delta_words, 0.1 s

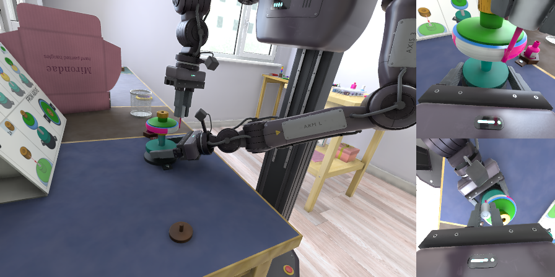R -54 182 580, -5 99 -10, -64 -11 -76, 18. L -104 295 572, -93 31 19, 20 0 98, 90. Base. Camera 1173, 5 40 92, 99 -12 0

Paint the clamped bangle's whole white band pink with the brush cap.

R left 5 away 12 tipnear 5 tipright 2 close 6 L right 0 tipaway 0 close 6 B500500500
